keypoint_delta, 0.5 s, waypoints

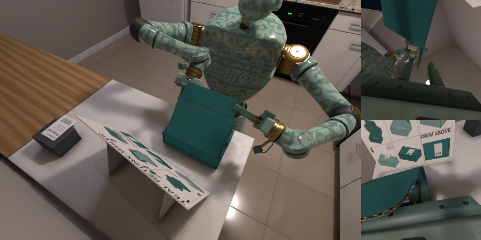R 4 526 529, -40 61 -68, -85 3 53, 2. L 205 454 440, -77 -11 62, -36 -73 -58, 37. Base. Camera 1469, 1 76 65, 100 -1 0

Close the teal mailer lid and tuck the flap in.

R500501500528498483474500517 L507503508509525516481472473 B500500500
